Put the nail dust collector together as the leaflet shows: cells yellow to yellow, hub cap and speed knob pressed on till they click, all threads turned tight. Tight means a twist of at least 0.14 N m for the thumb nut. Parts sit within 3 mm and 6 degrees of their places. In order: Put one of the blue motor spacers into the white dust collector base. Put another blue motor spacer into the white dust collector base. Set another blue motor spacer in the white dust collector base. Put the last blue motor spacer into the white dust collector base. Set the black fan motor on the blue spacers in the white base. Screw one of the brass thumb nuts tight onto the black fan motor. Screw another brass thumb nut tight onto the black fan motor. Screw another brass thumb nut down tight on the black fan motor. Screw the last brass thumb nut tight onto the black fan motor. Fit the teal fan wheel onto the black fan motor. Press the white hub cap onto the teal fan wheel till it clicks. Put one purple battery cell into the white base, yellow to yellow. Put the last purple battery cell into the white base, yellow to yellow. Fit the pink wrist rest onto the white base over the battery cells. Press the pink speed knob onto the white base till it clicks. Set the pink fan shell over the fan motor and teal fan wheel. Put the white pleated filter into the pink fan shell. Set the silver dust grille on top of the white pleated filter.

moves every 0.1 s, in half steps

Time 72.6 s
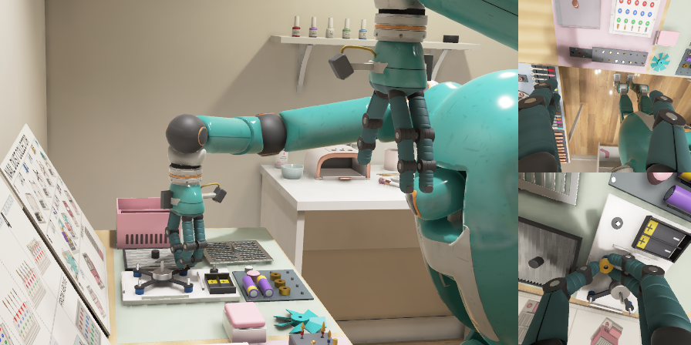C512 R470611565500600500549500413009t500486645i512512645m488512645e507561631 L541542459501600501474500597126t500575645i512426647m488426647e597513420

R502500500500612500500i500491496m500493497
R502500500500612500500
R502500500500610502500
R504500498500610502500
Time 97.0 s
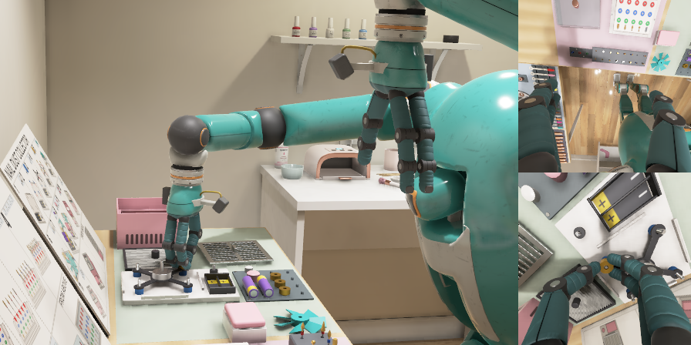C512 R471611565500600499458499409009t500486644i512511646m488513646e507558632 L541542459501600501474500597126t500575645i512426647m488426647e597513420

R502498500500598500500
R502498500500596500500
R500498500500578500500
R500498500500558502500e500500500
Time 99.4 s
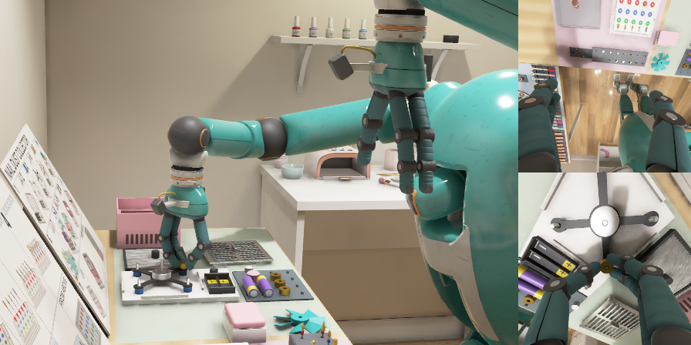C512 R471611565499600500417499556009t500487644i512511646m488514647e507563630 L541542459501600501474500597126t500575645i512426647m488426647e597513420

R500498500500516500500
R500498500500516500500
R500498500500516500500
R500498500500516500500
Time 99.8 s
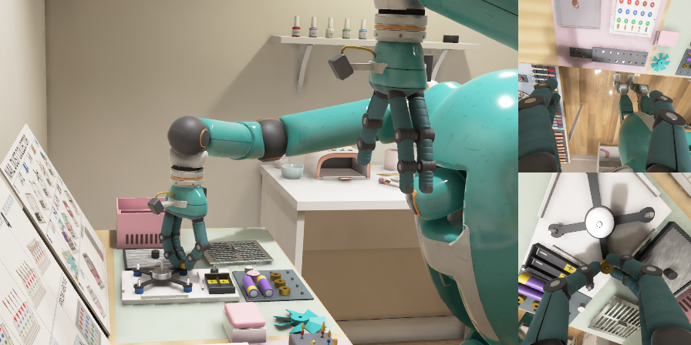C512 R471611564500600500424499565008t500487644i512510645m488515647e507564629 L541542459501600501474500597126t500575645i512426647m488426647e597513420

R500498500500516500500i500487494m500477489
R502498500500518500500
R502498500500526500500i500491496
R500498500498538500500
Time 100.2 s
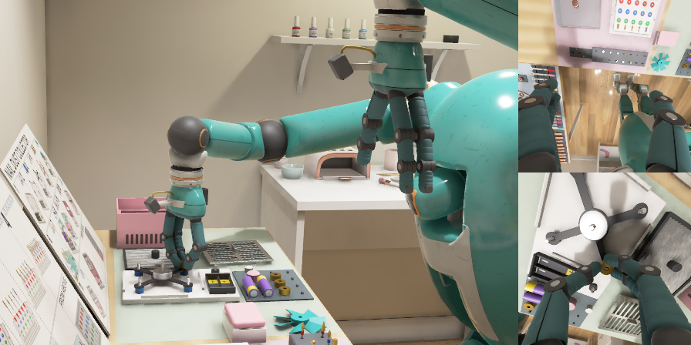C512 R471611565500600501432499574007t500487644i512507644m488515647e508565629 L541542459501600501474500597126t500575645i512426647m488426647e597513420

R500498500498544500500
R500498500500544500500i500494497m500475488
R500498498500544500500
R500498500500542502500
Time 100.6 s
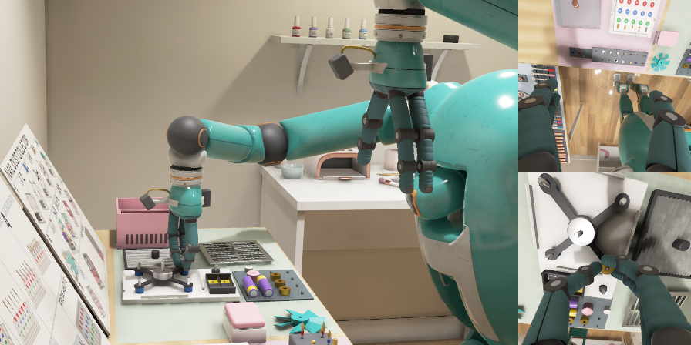C512 R471611564500600500462500593004t500488644i512502642m488516647e508566628 L541542459501600501474500597126t500575645i512426647m488426647e597513420

R500500500500532502500t500520490i500500501m500473488
R500500500500522500500e498498500
R500500500500516500500
R500500500500516500500t500519490i500502501m500473487
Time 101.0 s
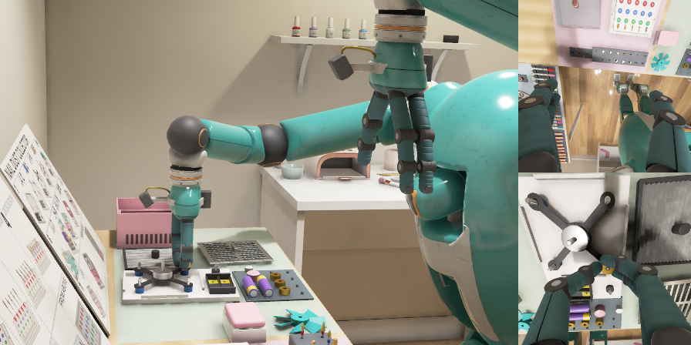C512 R471611564500600501480499598004t500488644i512502643m488516647e508566628 L541542459501600501474500597126t500575645i512426647m488426647e597513420

R500500500500496500500 L500500500
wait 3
Ri500503502
Rt500511495i500502501m500483493
Rt500502499i500501500m500497499
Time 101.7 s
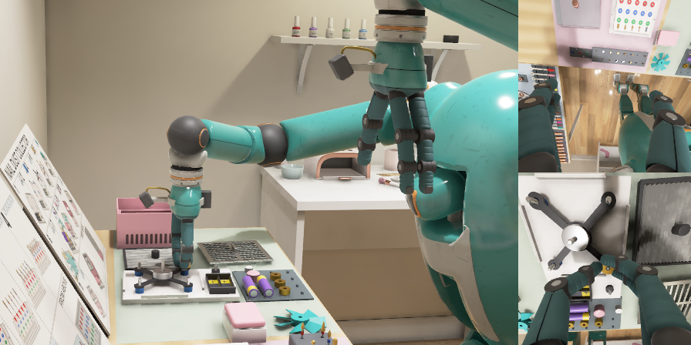C512 R471611564499600501477499597004t500489644i512503643m488517647e508566628 L541542459501600501474500597126t500575645i512426647m488426647e597513420

Rt500499500m500501500
Rt500498500i500503500m500502500
Rt500497500i500505501m500503500
Rt500497500i500506501m500503500
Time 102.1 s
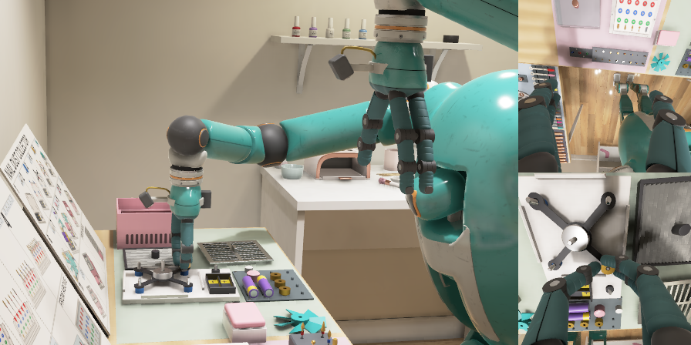C512 R471611564499600501478499598008t500486644i512503642m488519648e508566628 L541542459501600501474500597126t500575645i512426647m488426647e597513420

Rt500497500
Rt500499500i500507502
Ri500507502m500499500
Ri500507503
R502498502i500508503
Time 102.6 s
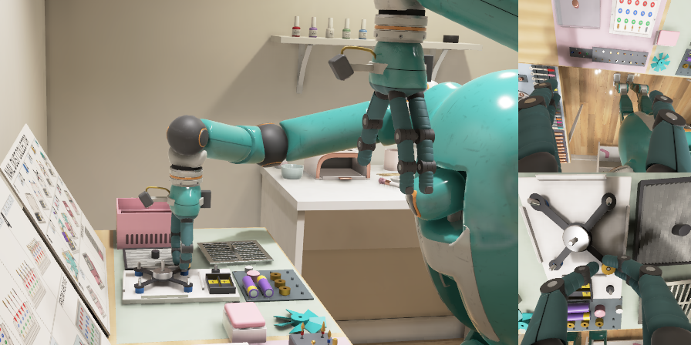C512 R471611564499600501478499598013t500484644i512505642m488521648e508566628 L541542459501600501474500597126t500575645i512426647m488426647e597513420

R502488502
R502480502500498500500i500508503
R506476502500488500500i500505502e495474508
R512478501500474498500t500499500i500504501m500499499e495466514
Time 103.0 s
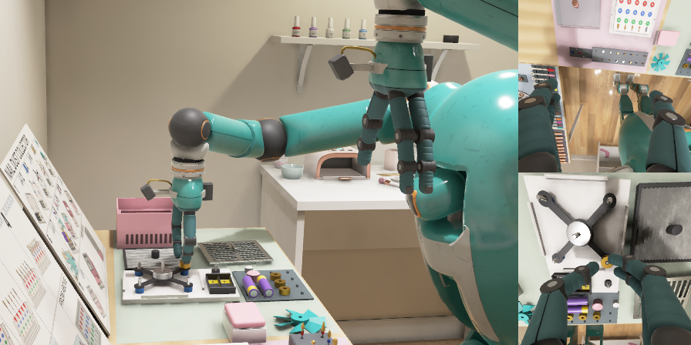C512 R472607565499600501472499596016t500484644i512513645m488521648e507564629 L541542459501600501474500597126t500575645i512426647m488426647e597513420

R520486502500456498500t500498501i500504501e499478516
R530496504500438500500t500497501i500504501m500499499e503492520
R538502503500420500500i500504501e506496522
R542500505500410498500i500503501
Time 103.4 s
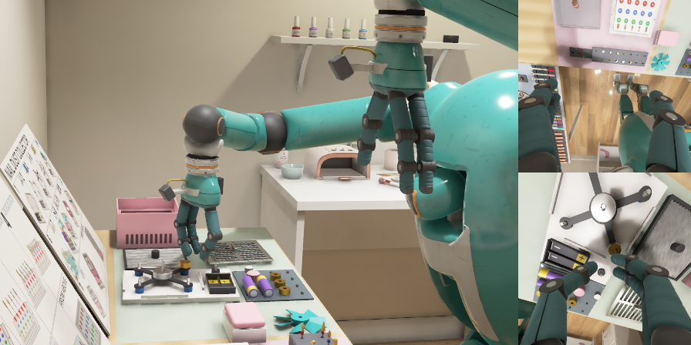C512 R479606565499600500429499570020t500481645i512517646m488519647e508560633 L541542459501600501474500597126t500575645i512426647m488426647e597513420

R544500505500406498500
R544502505502404498500
R544500505502404498500
R544500505500404498500
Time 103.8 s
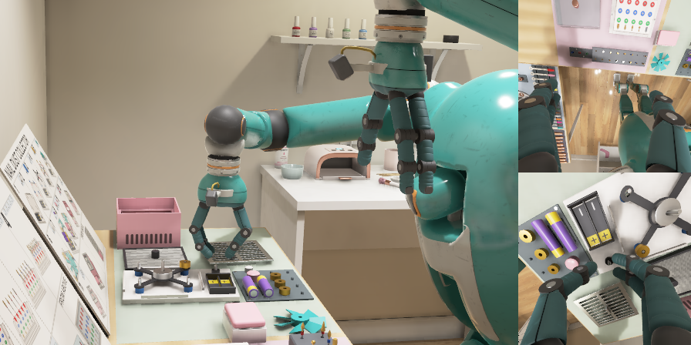C512 R488606566499600500400499506021t500481645i512518646m488519647e509560637 L541542459501600501474500597126t500575645i512426647m488426647e597513420

R544500505500404498500
R544500505502404498500
R544500505502404498500t500499500
R544500505502404498500
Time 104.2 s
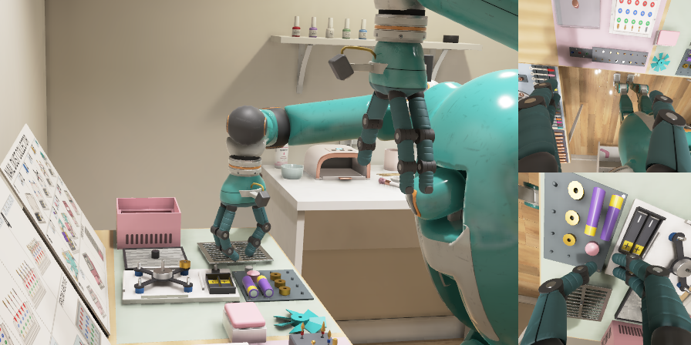C512 R497606567500600500416500446021t500481645i512518646m488519647e510559640 L541542459501600501474500597126t500575645i512426647m488426647e597513420

R544500505502406498500e501486512
R544500505500406498500
R544500505500404498500
R540506505502410500500
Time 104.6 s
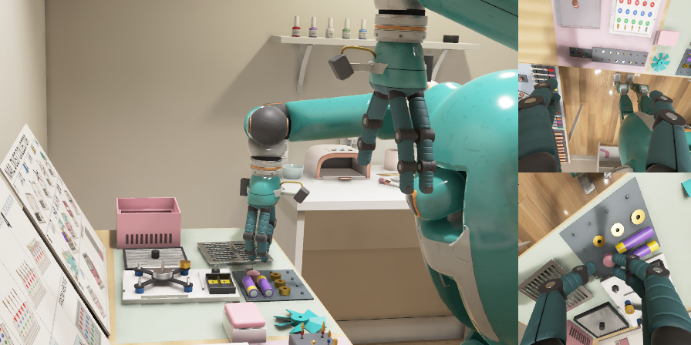C512 R507606568500600500471500404022t500480645i512518646m488519647e511557643 L541542459501600501474500597126t500575645i512426647m488426647e597513420

R534518503502422500500
R528528504500438498500
R520526502500458498500
R510518501500478500500
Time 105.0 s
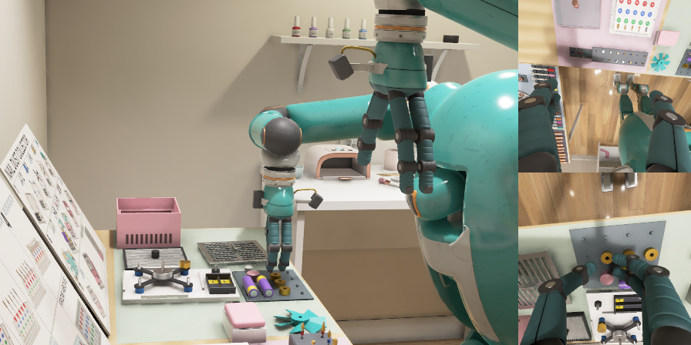C512 R513611569500600500520500402022t500480645i512518646m488519647e511558644 L541542459501600501474500597126t500575645i512426647m488426647e597513420

R504510500500490500500
R502504500
hold
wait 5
R502504498
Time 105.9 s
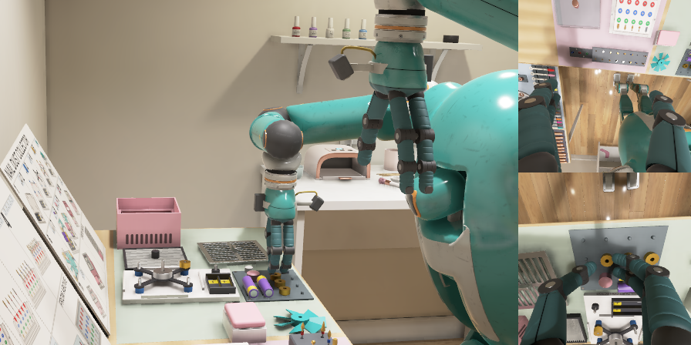C512 R514612569500600500522500402022t500480645i512518646m488519647e512559644 L541542459501600501474500597126t500575645i512426647m488426647e597513420

R502508498
R500510498
R500510500
R500512500
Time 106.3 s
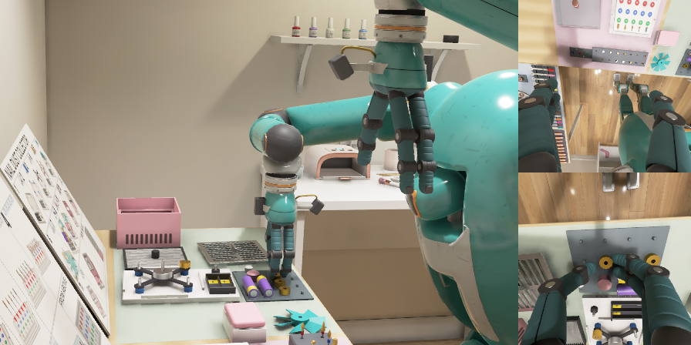C512 R514614569500600500522500402022t500480645i512518646m488519647e512560644 L541542459501600501474500597126t500575645i512426647m488426647e597513420

R500512500
R500512500
R500510500
R500510500
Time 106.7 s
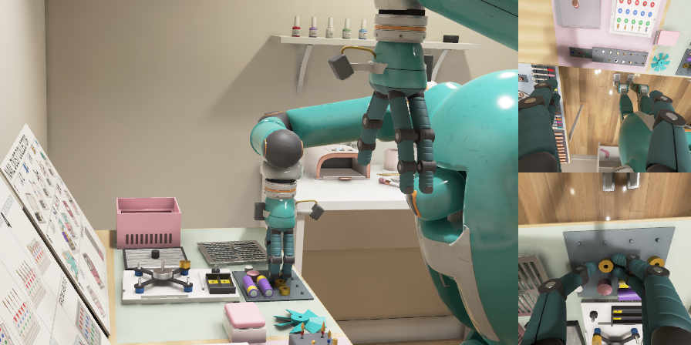C512 R514616569500600500522500402022t500480645i512518646m488519646e512562644 L541542459501600501474500597126t500575645i512426647m488426647e597513420

R500500500
hold
hold
hold
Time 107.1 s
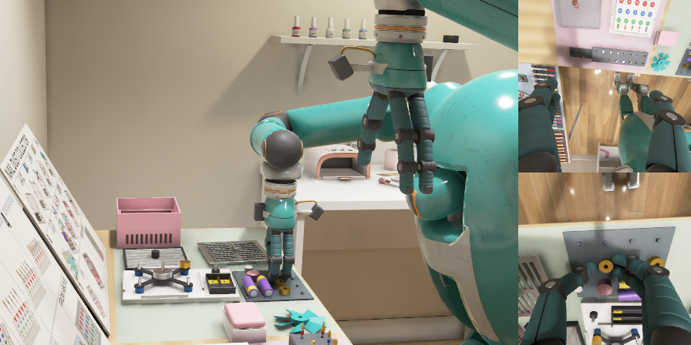C512 R514616569500600500522500402022t500480645i512518646m488519646e512562644 L541542459501600501474500597126t500575645i512426647m488426647e597513420

hold
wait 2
R500502500t500504500i500496500m500496500
hold
Rt500504500i500496500m500496500
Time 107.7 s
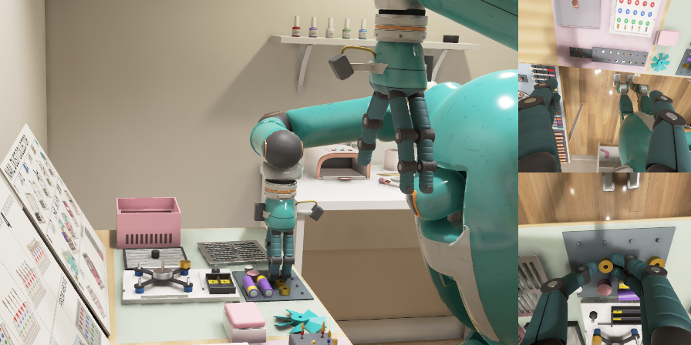C512 R514616569500600500522500402017t500482645i512516646m488517646e512562644 L541542459501600501474500597126t500575645i512426647m488426647e597513420

R500502500t500500501i500500501m500499500
Rt500507497i500495498m500495498
Rt500515494i500489496m500489496
Rt500517492i500487495m500487495
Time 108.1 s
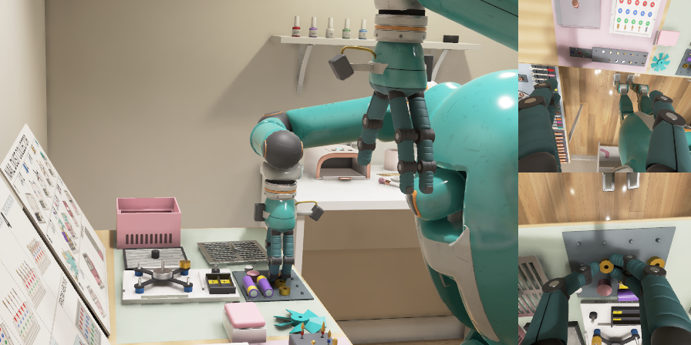C512 R514616569500600500522500402012t500485644i512514646m488514646e512562644 L541542459501600501474500597126t500575645i512426647m488426647e597513420

Rt500515493m500489495
Rm500488496
Rt500514494m500489496
Rt500513494
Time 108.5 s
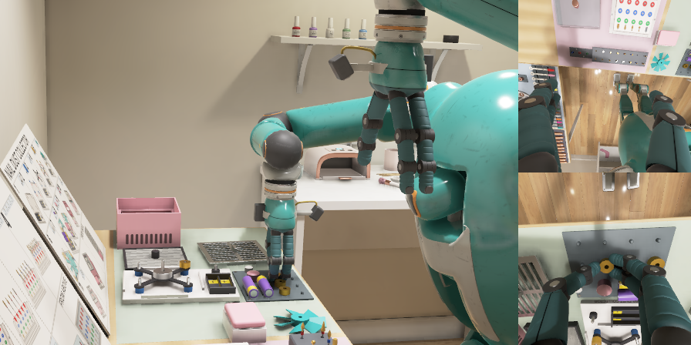C512 R514616569500600500522500402010t500486644i512514646m488513646e512562644 L541542459501600501474500597126t500575645i512426647m488426647e597513420

R500496502m500490496
R500488500t500513495
R494474496500496500500
R483462491500490500500
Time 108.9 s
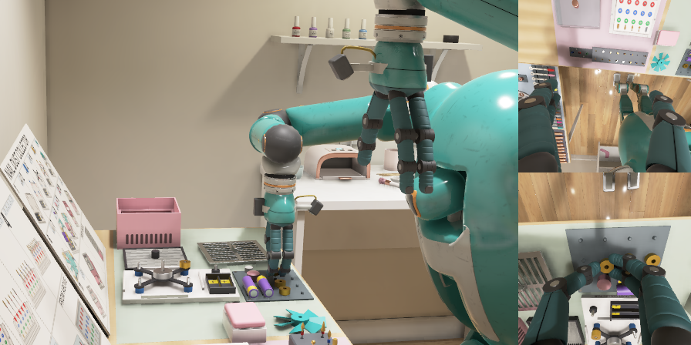C512 R513613568500600500524500403010t500486644i512514646m488513646e512560644 L541542459501600501474500597126t500575645i512426647m488426647e597513420

R463452483500478500500t500512495i500489496m500491497
R438446471500466500500t500511495i500490496
R413452458502450500500m500492497
R392462450502436500500t500510496
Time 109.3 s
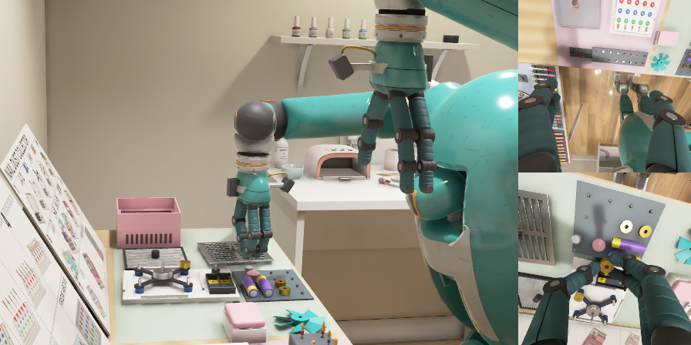C512 R498602561500600501552500415010t500486644i512514646m488513646e508554637 L541542459501600500474500597126t500575645i512426647m488426647e597513420

R382476447500430500500i500490497
R378488445500428500500i500491497
R377502443500428502500
R382514445500430502500
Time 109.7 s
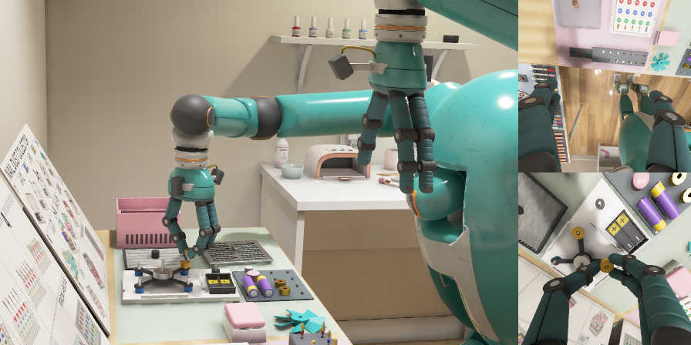C512 R472601549501600500588500453010t500486644i512514646m488513646e503551620 L541542459501600500474500597126t500575645i512426647m488426647e597513420

R394526452500438502500
R413530460500448502500t500509496m500493497
R438524473500462504500
R463516483498478504500
